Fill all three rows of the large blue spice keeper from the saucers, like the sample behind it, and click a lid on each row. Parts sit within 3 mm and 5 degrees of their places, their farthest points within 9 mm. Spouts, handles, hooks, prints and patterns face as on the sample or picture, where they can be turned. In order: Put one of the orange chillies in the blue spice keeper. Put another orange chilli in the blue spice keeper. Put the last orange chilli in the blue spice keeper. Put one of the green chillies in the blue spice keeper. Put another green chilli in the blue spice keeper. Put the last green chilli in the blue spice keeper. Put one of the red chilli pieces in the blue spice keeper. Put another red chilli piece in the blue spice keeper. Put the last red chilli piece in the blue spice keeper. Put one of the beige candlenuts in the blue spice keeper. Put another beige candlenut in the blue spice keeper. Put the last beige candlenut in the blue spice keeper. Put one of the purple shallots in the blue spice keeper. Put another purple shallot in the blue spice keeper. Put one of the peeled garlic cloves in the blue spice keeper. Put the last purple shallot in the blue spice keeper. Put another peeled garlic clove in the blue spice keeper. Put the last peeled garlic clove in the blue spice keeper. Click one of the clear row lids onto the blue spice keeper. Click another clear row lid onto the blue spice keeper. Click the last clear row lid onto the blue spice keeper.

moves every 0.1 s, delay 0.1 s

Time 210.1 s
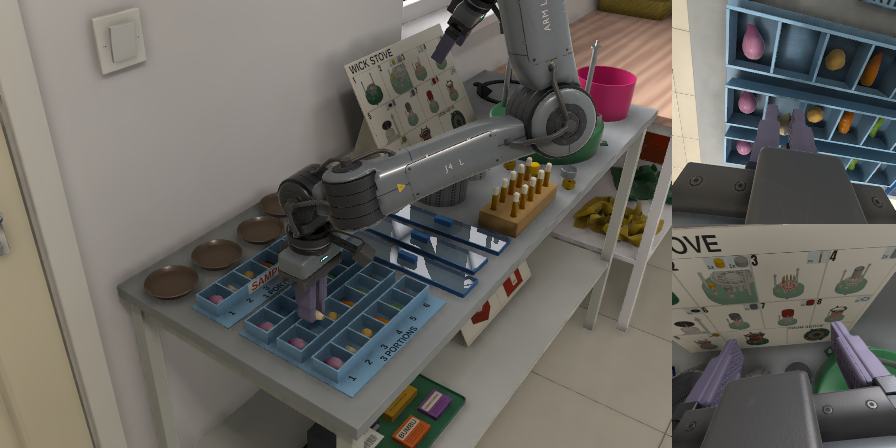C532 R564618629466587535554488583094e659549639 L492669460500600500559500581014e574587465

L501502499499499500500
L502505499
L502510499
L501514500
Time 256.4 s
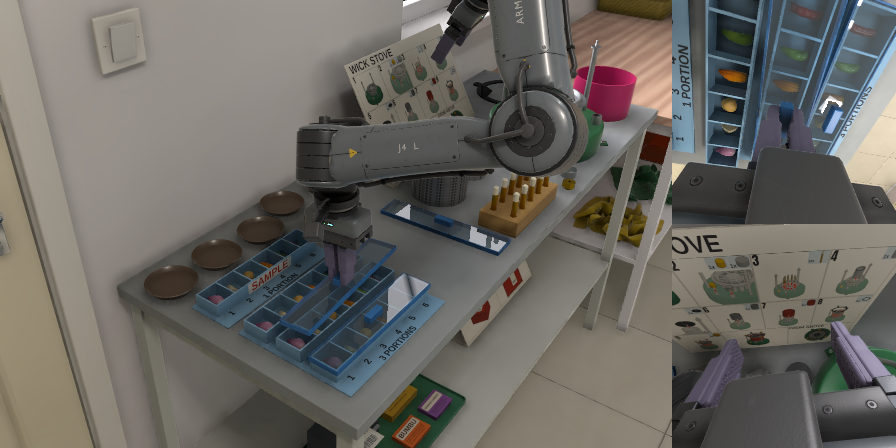C532 R564618629466587535554488584094e659549639 L503663473505600498582495443012e560578431

hold
L500501499
hold
hold
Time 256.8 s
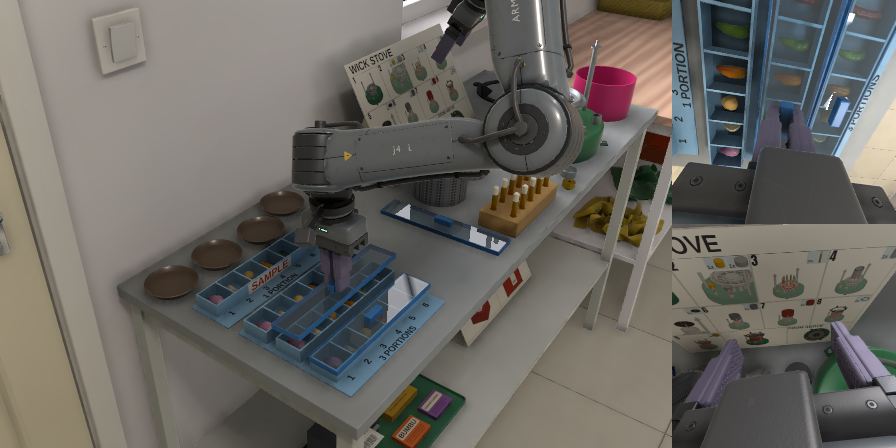C532 R564618629466587535554488583094e659549639 L502664472505600498580495440012e557577429

L501502500501501502500
L501505500503501503500
L502509498505500506500
L502511498507499508500
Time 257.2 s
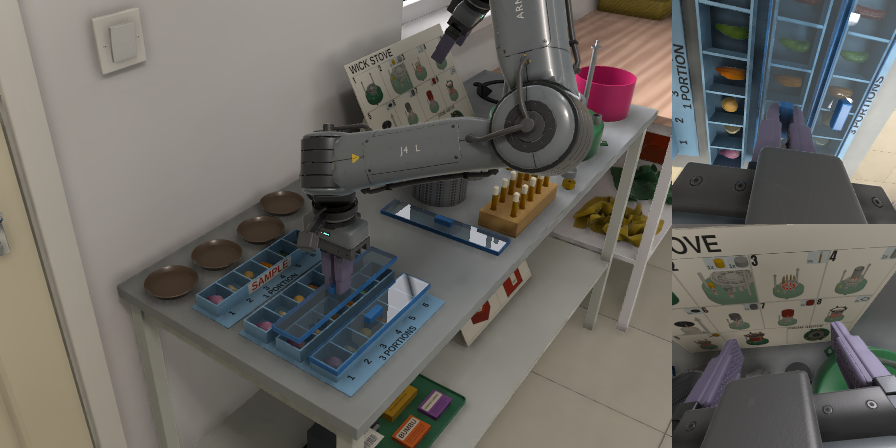C532 R564618629466587535554488583094e659549639 L502666472502600501579499439012e559575427

L502509497506500507500
L501505498504500505500
L500502501
L502501503
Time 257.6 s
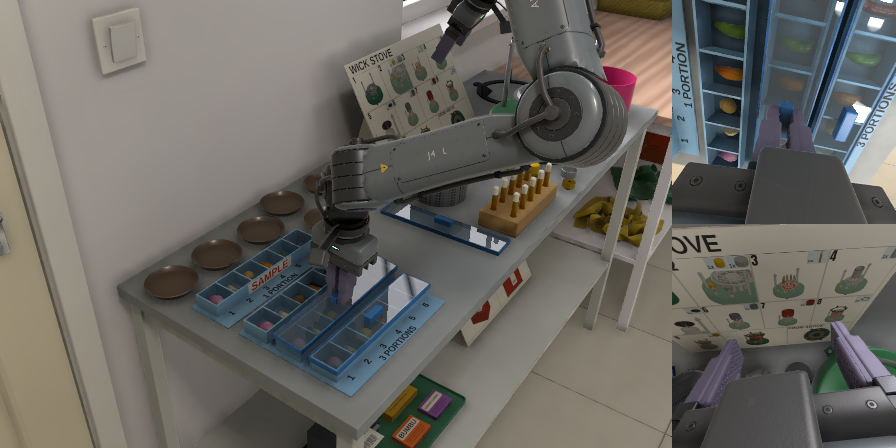C532 R564618629466587535554488583094e659549639 L503669471493599508579511440012e565569421

hold
L501500501
L501501500500500501500
L500501500499500501500
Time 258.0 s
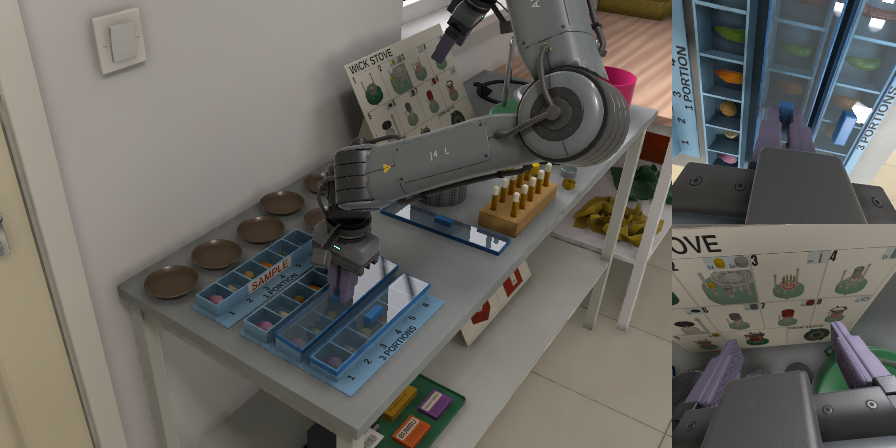C532 R564618629466587535554488583094e659549639 L503669472493599508579511440012e565569421

L500501500499500501500
L499501500499500501500
L499501501
L497500502
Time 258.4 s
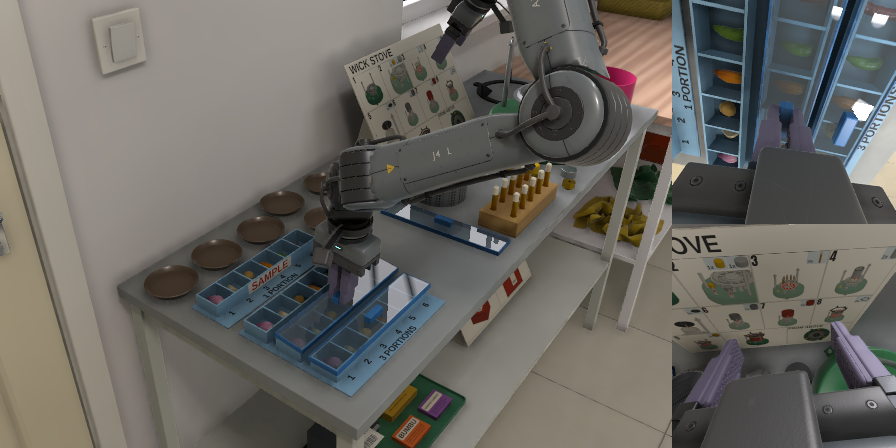C532 R564618629466587535554488583094e659549639 L503670472491599506579511439012e565569421

L497500502
L498500501
L499501501498500498500
L500502500497500495500
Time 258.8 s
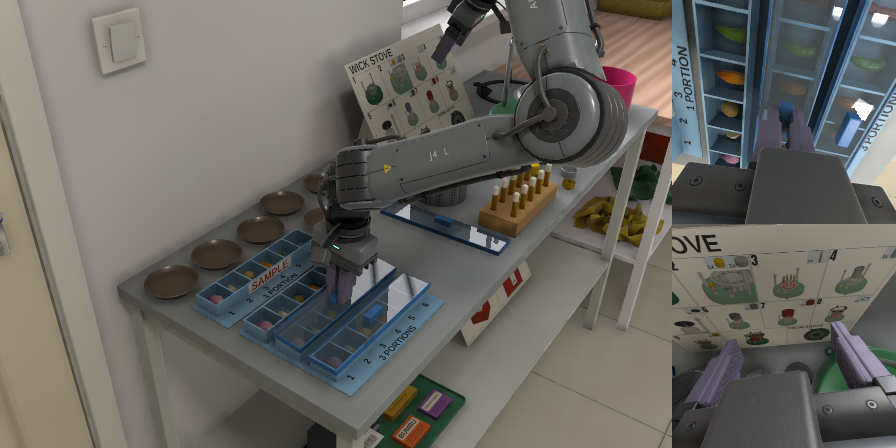C532 R564618629466587535554488583094e659549639 L503670472493600505579509439012e564570422

L500502500496500494500
L500502500496500495500
L500503500497500497500
L500504500
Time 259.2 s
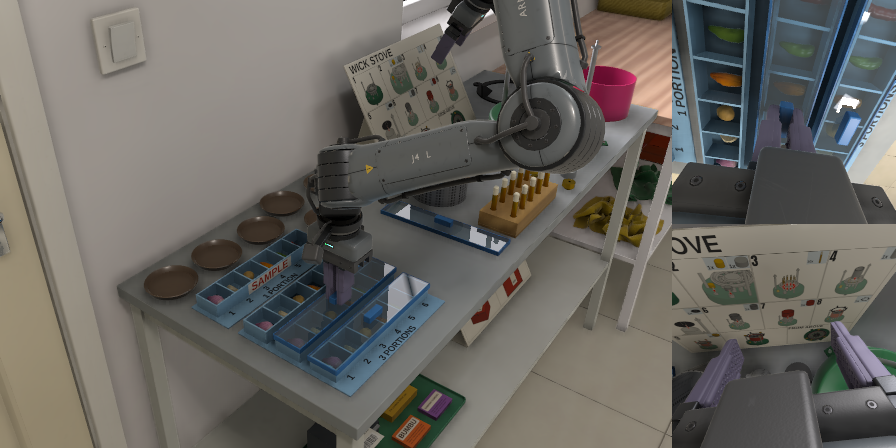C532 R564618629466587535554488583094e659549639 L502671472500600500579500439012e560574426

L500505500
L500506500
L500508500
L501510500
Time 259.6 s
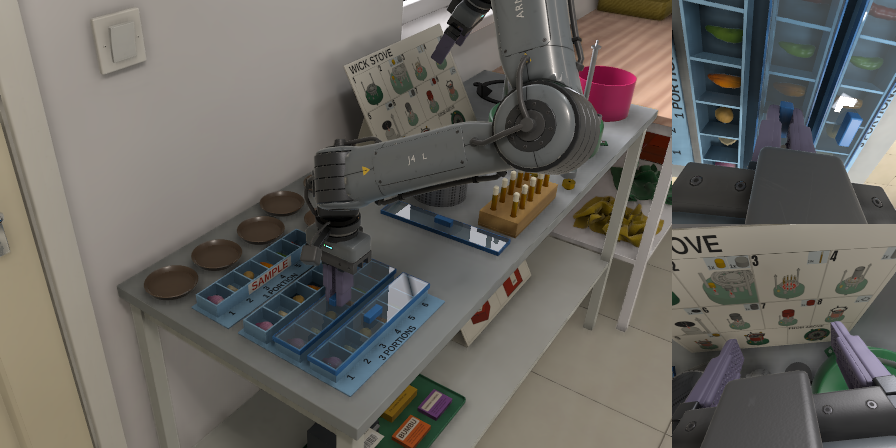C532 R564618629466587535554488583094e659548639 L502672472500600500579500439012e560574426

L500510500
L500512500
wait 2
L501506500
L500502500500500500510
L500501500
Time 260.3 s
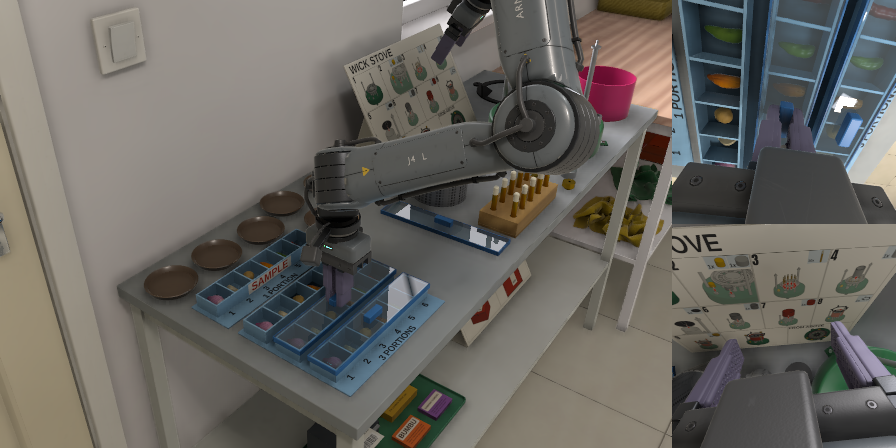C532 R564619629466587535554488583094e659549639 L502672472500600500579500439012e560575426

hold
hold
L500500500
hold
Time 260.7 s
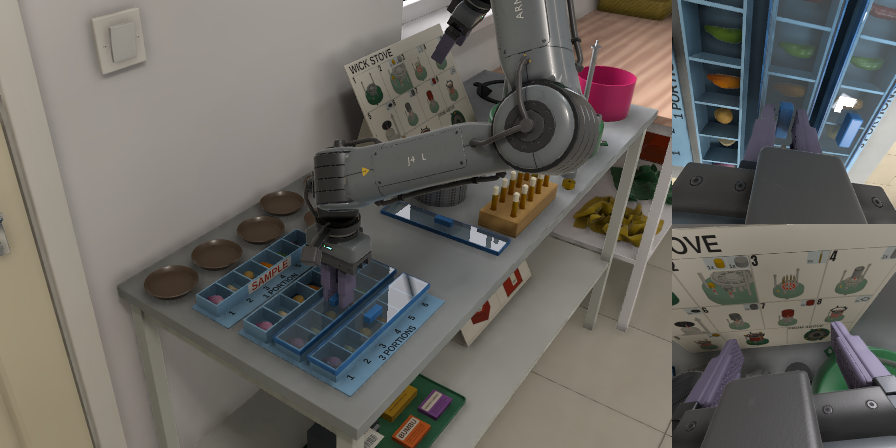C532 R564618629466587535554488583094e659549639 L502672472500600500579500439022e560574426

hold
hold
L500495500
L501489501500499500500e507501503
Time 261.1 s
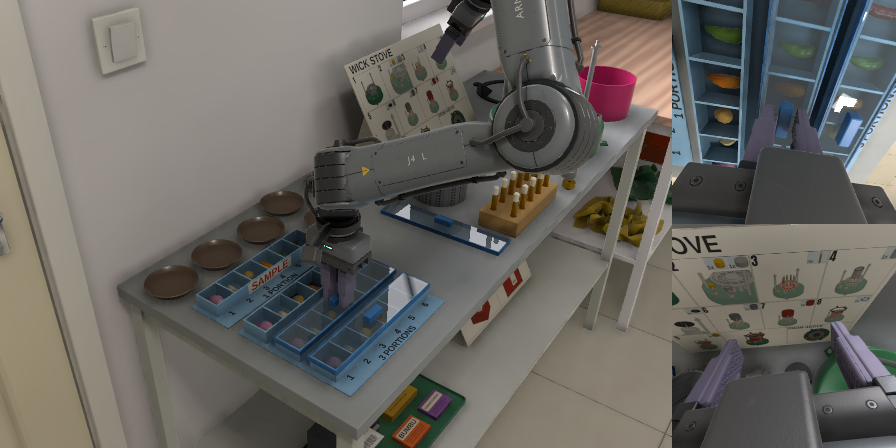C532 R564618629466587535554488583094e659549639 L502671472500600500579500439022e560574426

L503482504500497500500e511502506
L507479508500495500500e513504509
L512485516500490500500e518506514
L519494526500483500500
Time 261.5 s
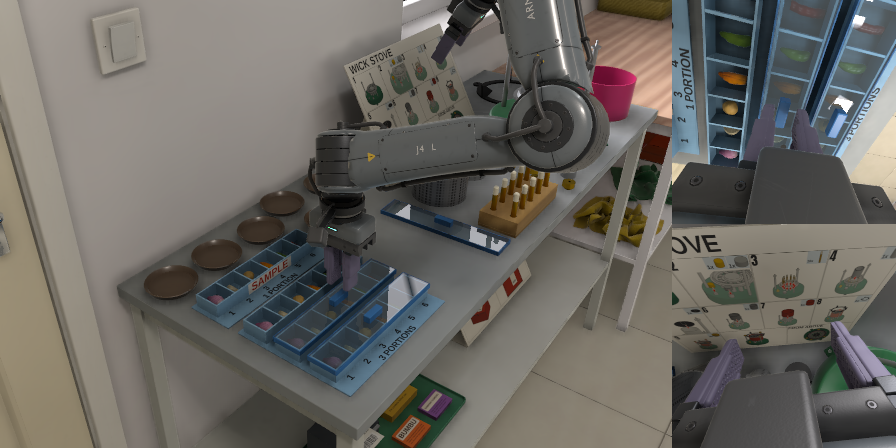C532 R564618629466587535554488583094e659549639 L505663476500600500584500446022e566576430

L528499538500476500500
L533500546500470500500
L537500552500466500500
L539500555500464500500
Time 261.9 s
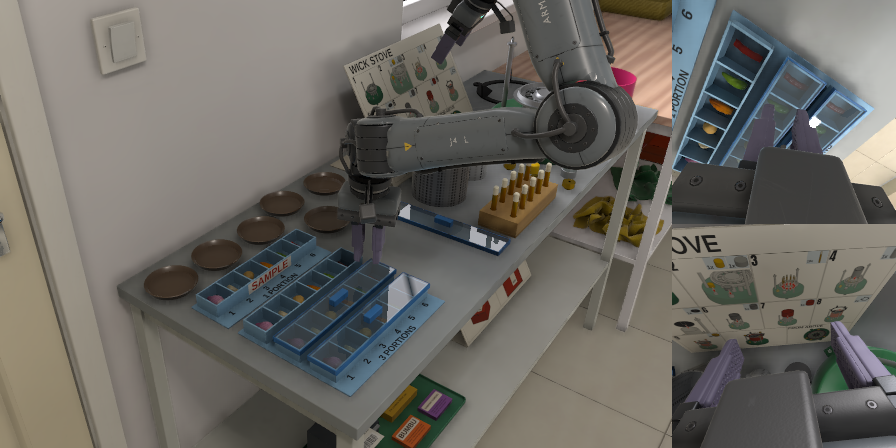C532 R564618629466587535554488583094e659549639 L519663496500600500599500487022e574576435

L541500556500463500500
L541500555500463500500
L541500555500464500500
L541500554500465500500
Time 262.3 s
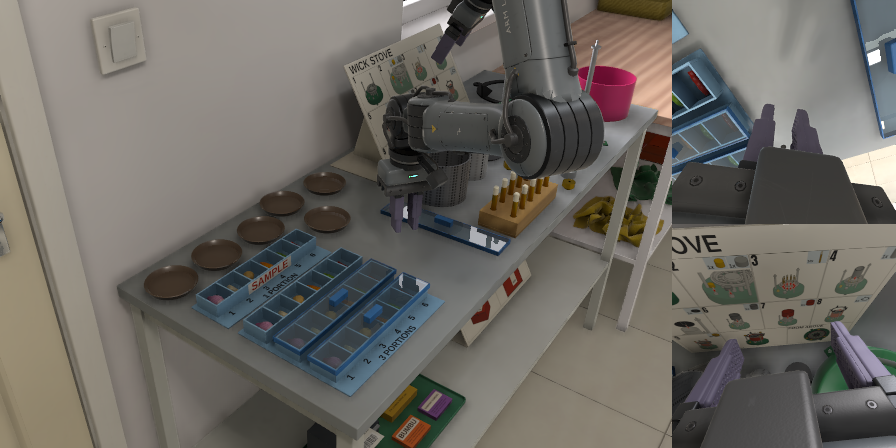C532 R564618629466587535554488583094e659549639 L537663520500600499591500542022e559581436

L537500549501468500500
L533501542501472500500
L526501532500479500500
L518501523500485500500
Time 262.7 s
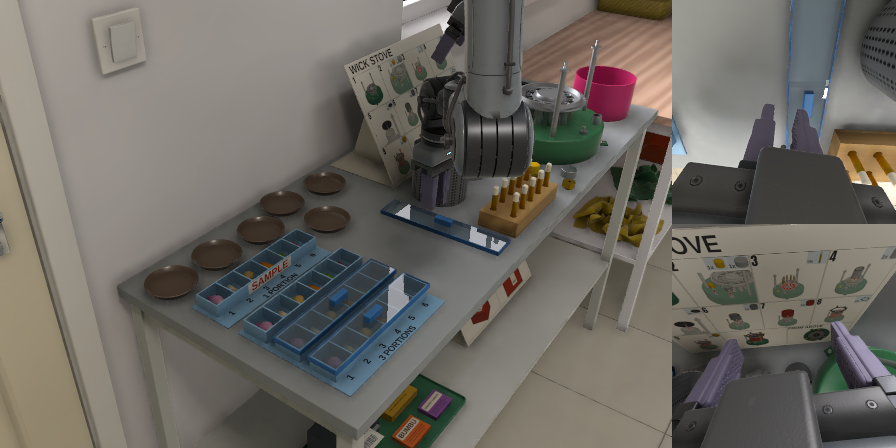C532 R564618629466587535554487583094e659549639 L551663538499600500566501575022e549589451

L510501513500491499500
L505501505500496499500
L501500502
hold
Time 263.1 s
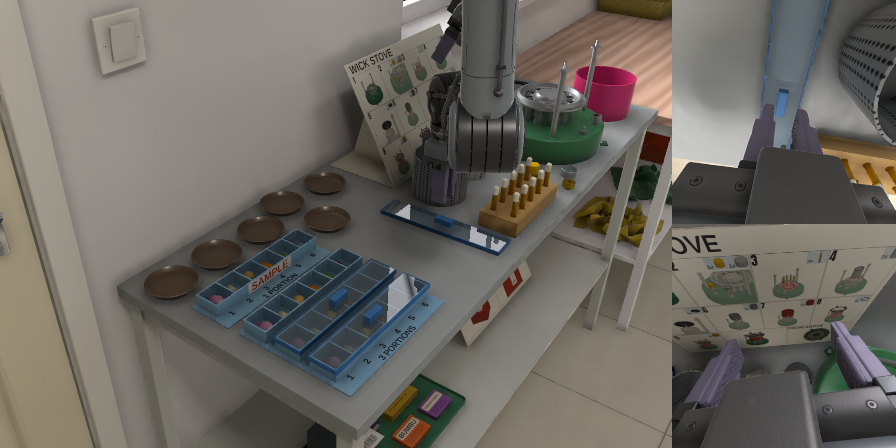C532 R564618629466587535554488583094e659549639 L554663541500600499559500581022e550590455

hold
hold
L502503498
L503507497
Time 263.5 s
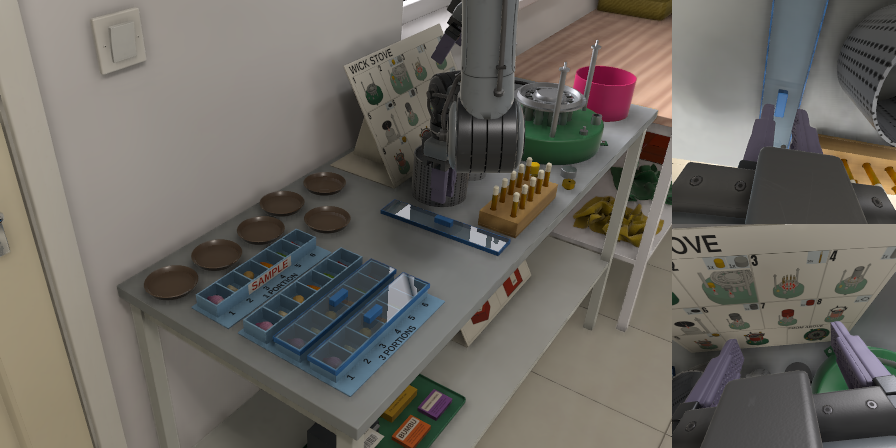C532 R564618629466587535554488583094e659549639 L554664541500600500559500581022e550590455

L504514495
L504521495
L503524497
L502523499
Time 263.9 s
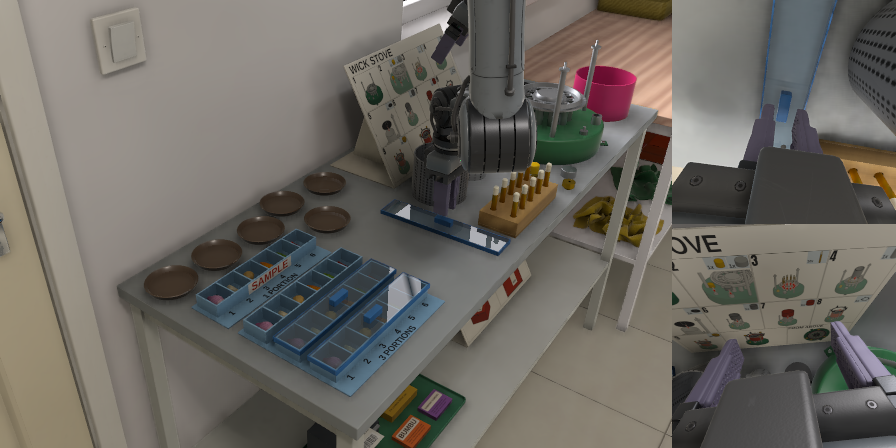C532 R564618629466587535554488583094e659549639 L555671540500600499559500581022e554589455

L500516500
L500509500
L499504500
hold
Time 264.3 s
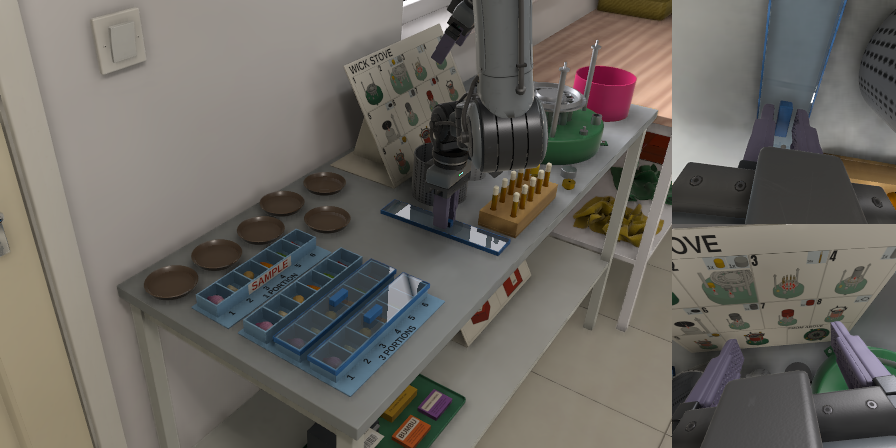C532 R564618629466587535554488583094e659549639 L556677540500600499559500581022e558589457

hold
L500499500501500500478
hold
L500500500500500500500
hold
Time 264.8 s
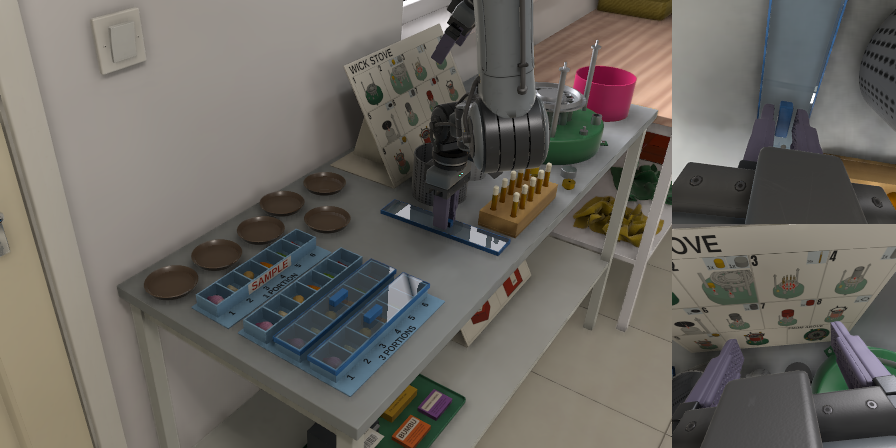C532 R564618629466587535554488583094e659549639 L556677539500600500559500581022e558589456

hold
hold
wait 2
L500498500
L500495500
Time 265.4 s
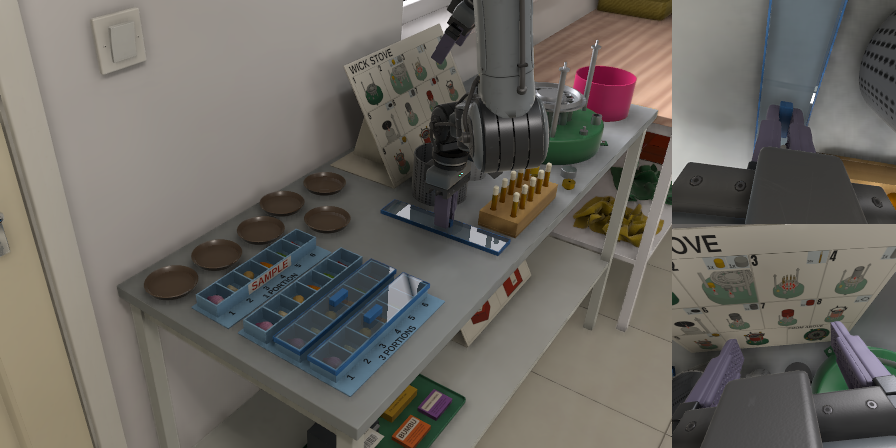C532 R564618629466587535554488583094e659549639 L556677540500600500559500581012e558589457

L500488500
L500480500
L499475500
L498474499500501500500
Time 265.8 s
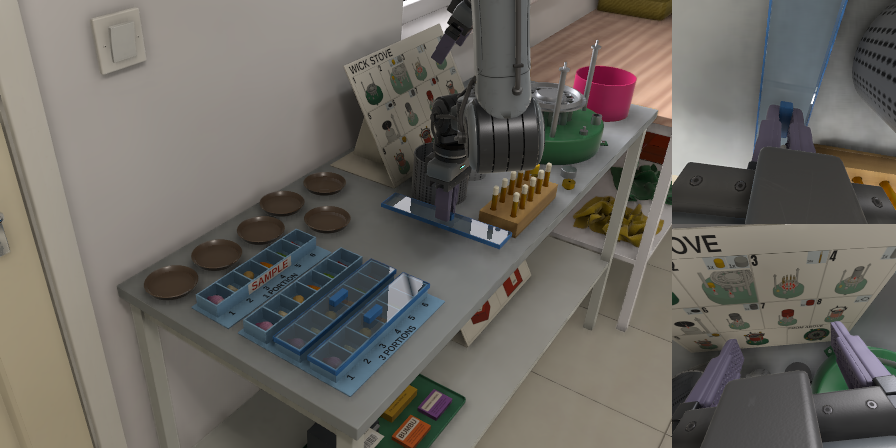C532 R564618629466587535554488583094e659549639 L556670540500600500559500581012e554589454

L496476496499503500500
L491479492499506500500
L483486485500512500500
L474493476500518500500
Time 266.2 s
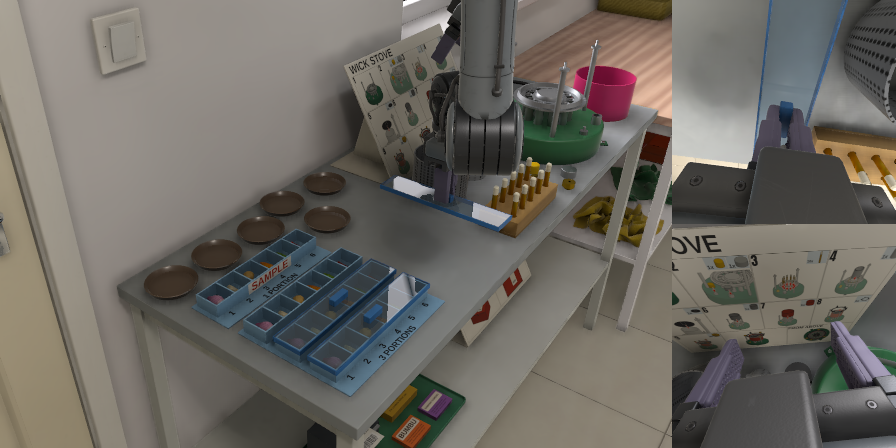C532 R564618629466587535554488583094e659549639 L553661538500600500563500578012e548589451

L465497467499525501500
L457499463499530501500
L451500459499534501500
L449501456499536501500
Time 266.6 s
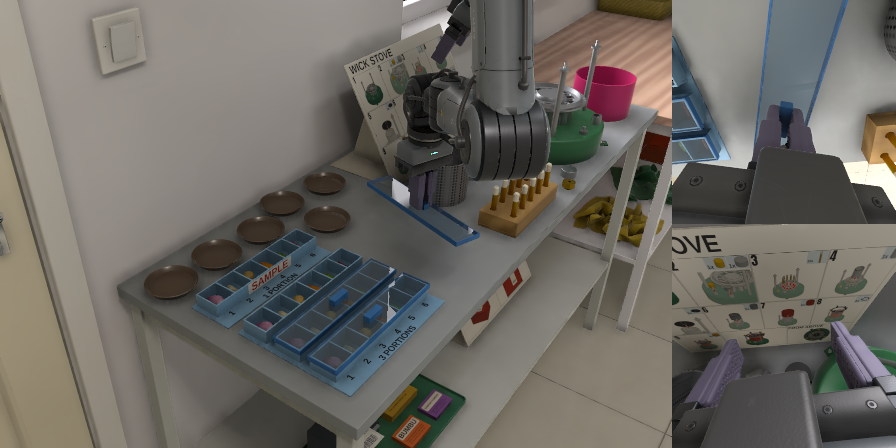C532 R564618629466587535554488584094e659549639 L536659523499600499590501544012e560582437

L447501455500536502500
L446500454500536502500
L447500454499536502500
L448500455499535502500
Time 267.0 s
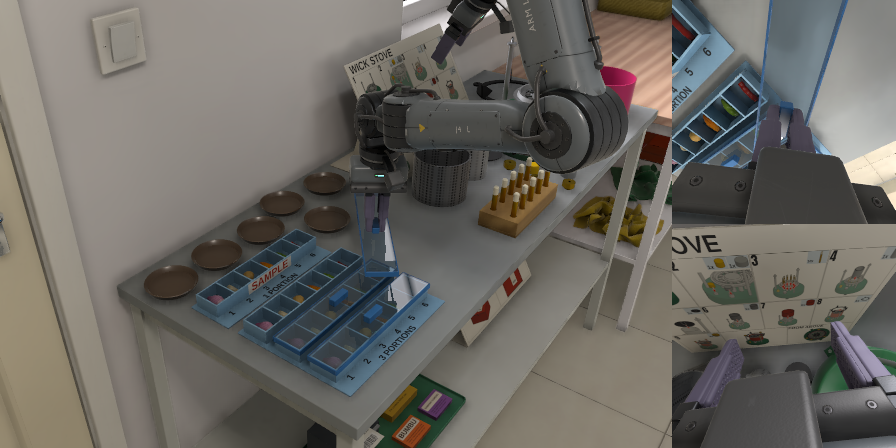C532 R564618629466587535554488583094e659549639 L513659503497600500600503491012e577580444

L453502459500531502500
L462505465500527501500
L471507474499521501500
L478509482499514500500
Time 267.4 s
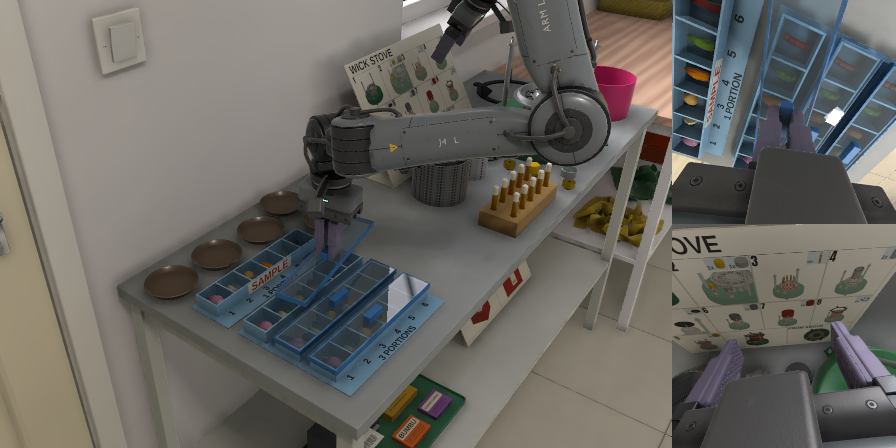C532 R564618629466587535554488583094e659549639 L495661486495600502585505448012e572585453

L488508489500508500500
L495505496500504500500
L499503499
hold
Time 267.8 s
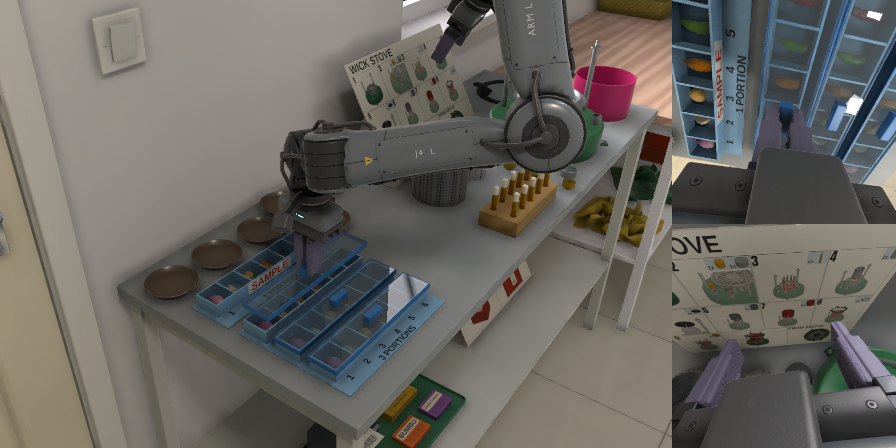C532 R564618629466587535554488583094e659549639 L490664482496600502579504439012e567586451

hold
hold
L501502500501500501500
L500505500501500502500
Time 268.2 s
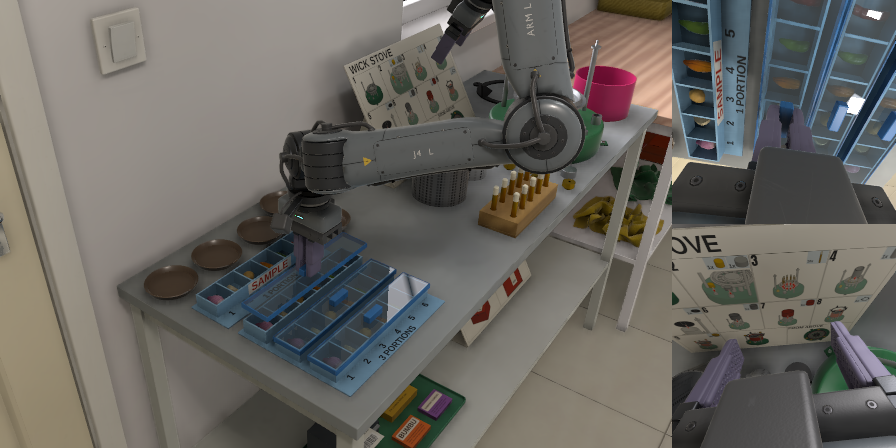C532 R564618629466587535554488583094e659549639 L490664483495600502579505439012e567586450

L500508500501500503500
L500510501502500503500
L501510500502500503500
L500507500
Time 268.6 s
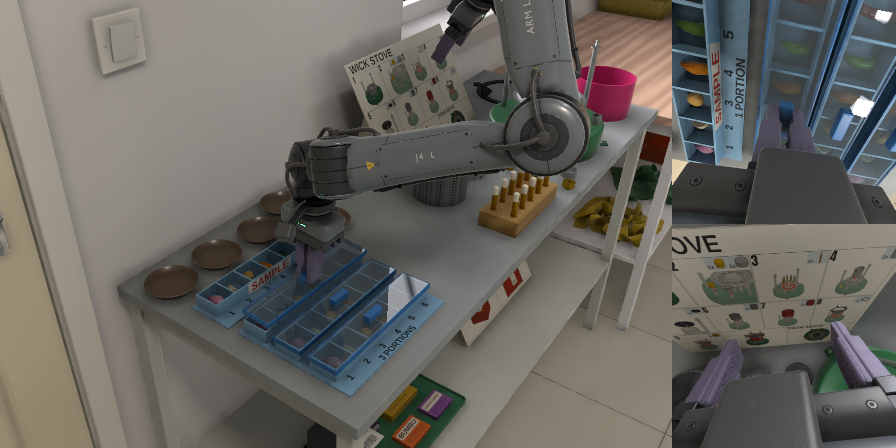C532 R564618629466587535554488583094e659549639 L490668483492600504579509439012e567584444

L499503499501500501500
L498500499
L499500498
L499500499
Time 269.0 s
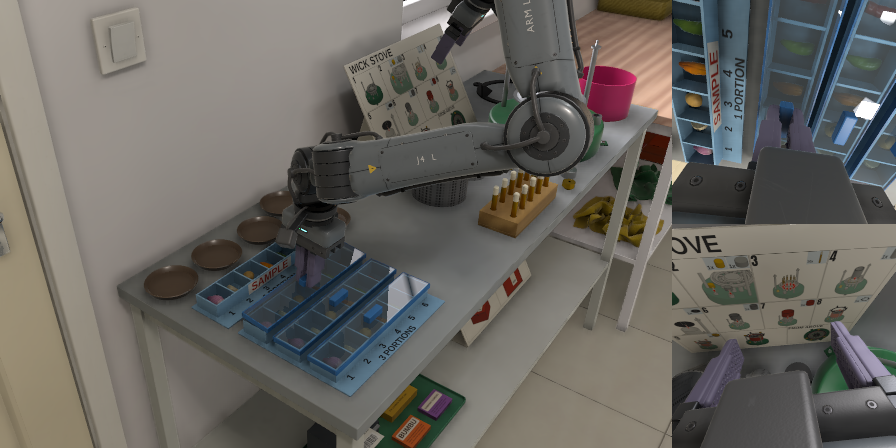C532 R564618629466587535554488583094e659549639 L490669482490599505579511439012e566583442

hold
L500501500501500499500
hold
L500501501
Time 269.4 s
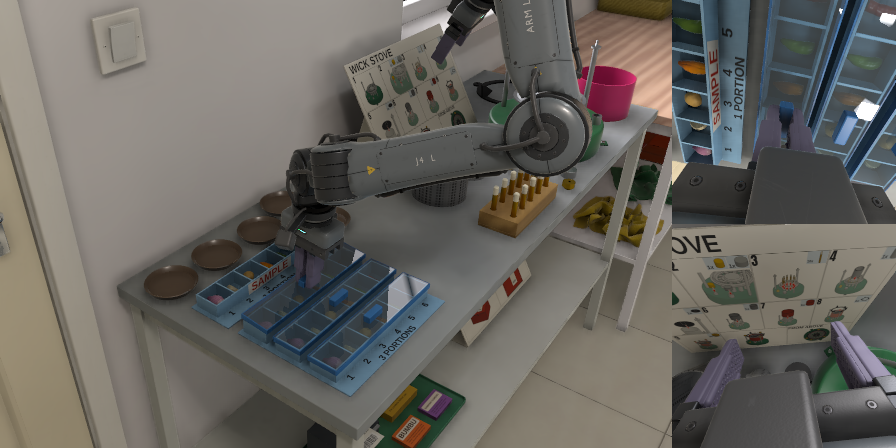C532 R564618629466587535554488583094e659549639 L489669482491599506579511440012e566583443

L499501501
L497501502
hold
hold
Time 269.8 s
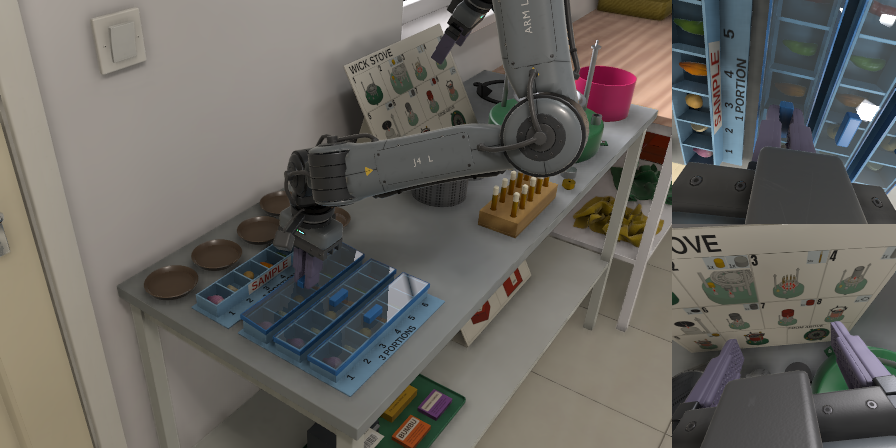C532 R564618629466587535554488583094e659549639 L489670483491599506579511439012e566583443

L499500501499500498500
L499501501497500495500
L499502501496500494500
L500502500496500495500
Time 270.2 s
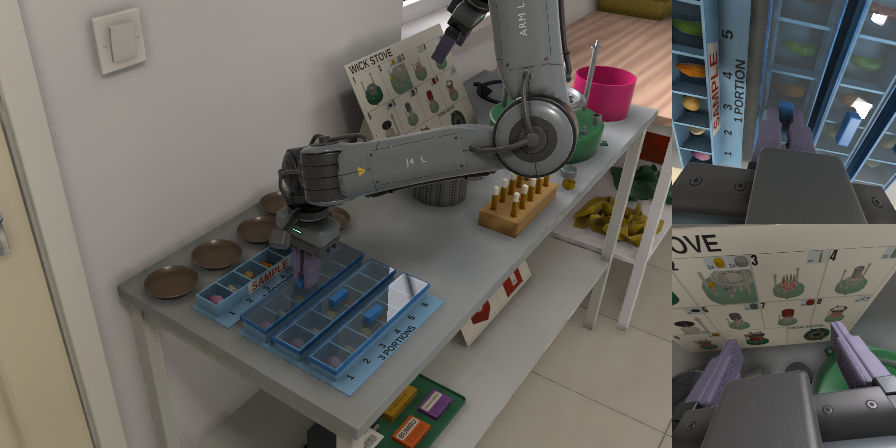C532 R564618629466587535554488583094e659549639 L488670483497600502579504439012e563586448

L500503500497500497500
L500505500
L500505500
L500506500
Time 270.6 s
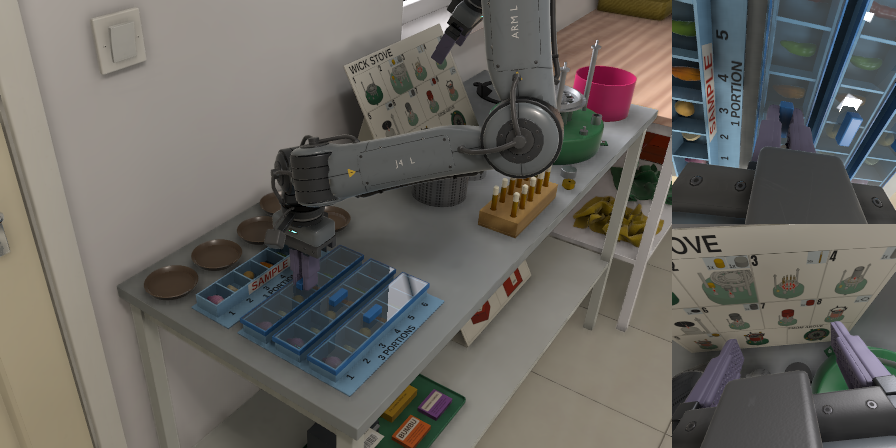C532 R564618629466587535554488583094e659549639 L488671483500600500579500439012e561587449

L500508500
L501510500
L500511500
hold
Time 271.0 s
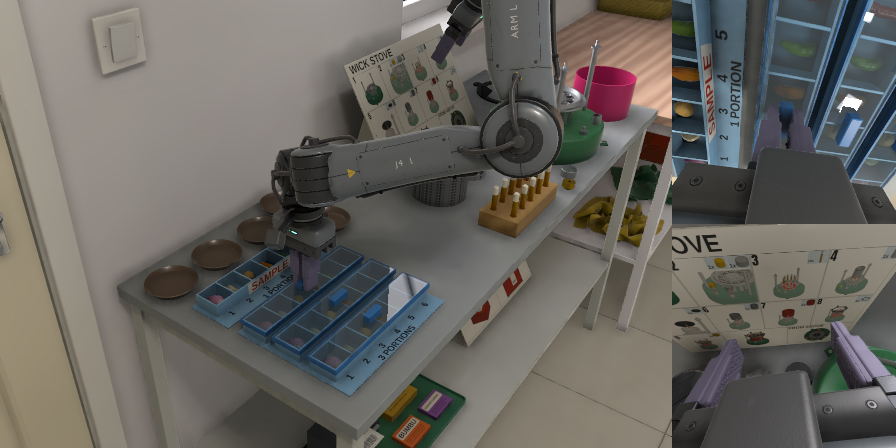C532 R564619629466587535554488583094e659549639 L488672483500600500579500439012e560587449

L500512500
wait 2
L500506500
L500502500500500500510
L500501500
hold
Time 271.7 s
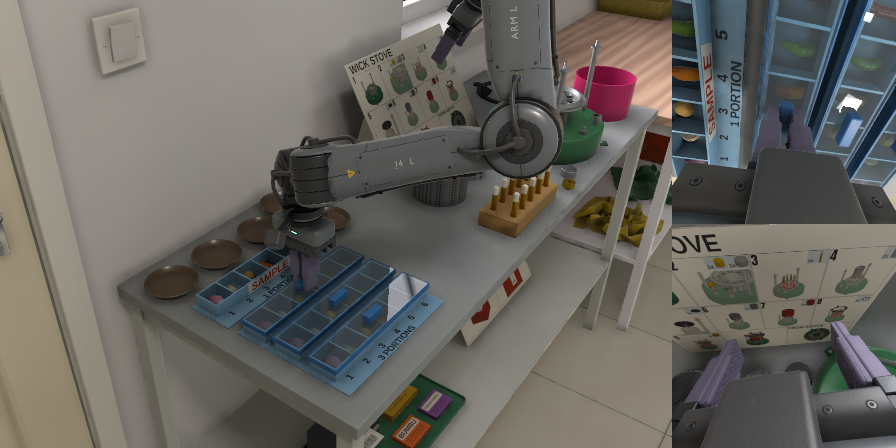C532 R564619629466587535554488583094e659549639 L489672483500600500579500439016e561587449

hold
hold
hold
Le497498495
Le488496485
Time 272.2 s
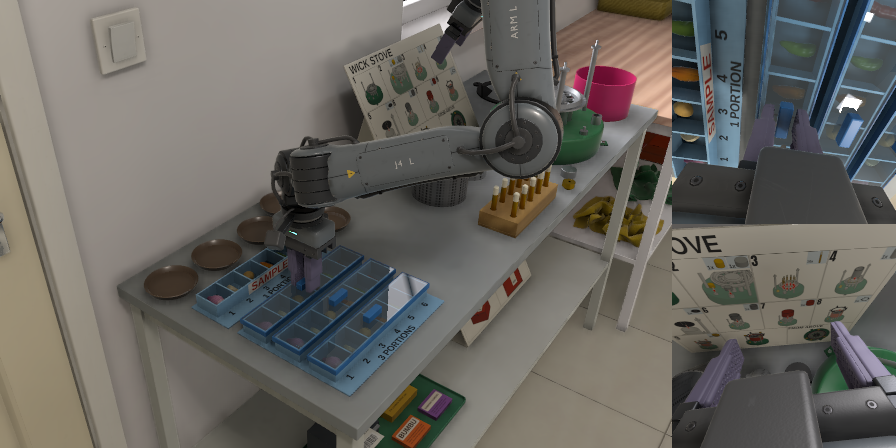C532 R564618629466587535554488583094e659549639 L488672483500600500579500439022e560587448

Le480493477
Le476491474
L500499500e474489475
Le472488476
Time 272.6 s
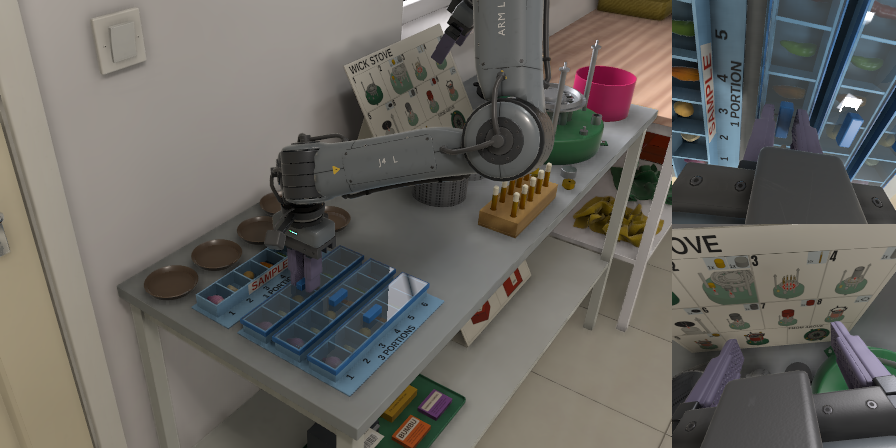C532 R564618629466587535554488583094e659549639 L488672483500600500579500439022e550583438

Le471486477
Le469485478
Le468484480
Le468483483
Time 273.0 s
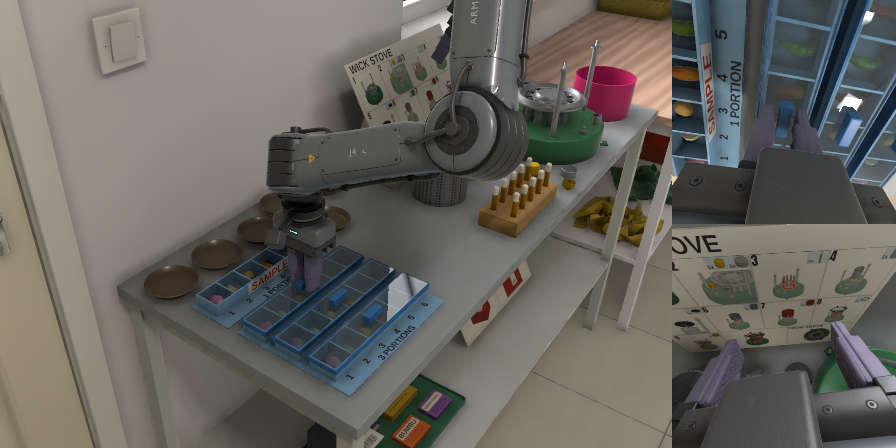C532 R564618629466587535554488583094e659549639 L489672483500600500579500439022e540578430

Le467482486
Le467481489
Le468481491
L500498500e476485494
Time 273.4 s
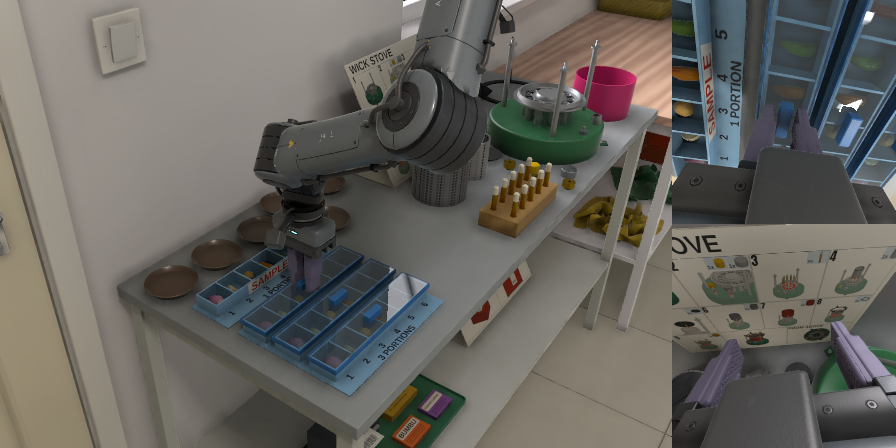C532 R564618629466587535554488583094e659549639 L488672483500600500579500439022e522568423

L500495500e486490496
L501484500e492490494
L500472499
L501461498
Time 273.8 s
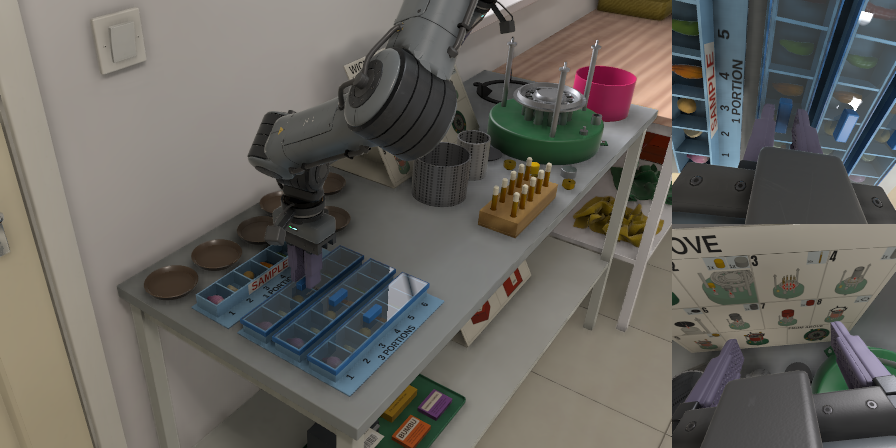C532 R564618629466587535554488583094e659549639 L489666483500600500579500439022e517563420

L503455497500500500540
L507451494500500500540
L511451491499500499540e480463482
L514456489499500499540e477457484
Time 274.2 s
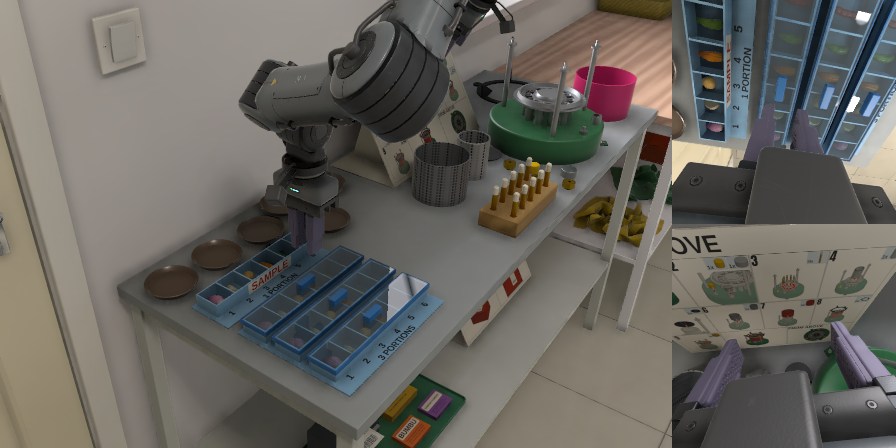C532 R564618629466587535554488584094e659549639 L491646481499600500579501439022e512550413

L513463489500500500540e484458485
L511475492500500499528e491471490
L507487495500500499500
L503495499
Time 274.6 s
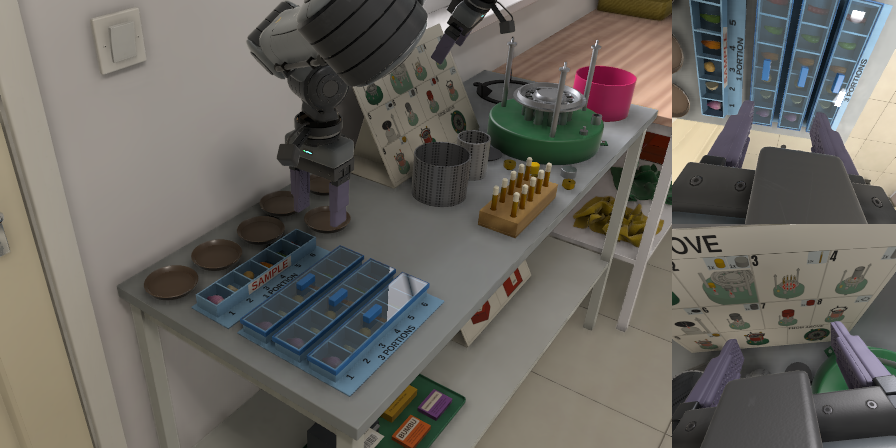C532 R564618629466587535554488584094e659549639 L496632477500600500579500439062e507537408

hold
hold
hold
hold
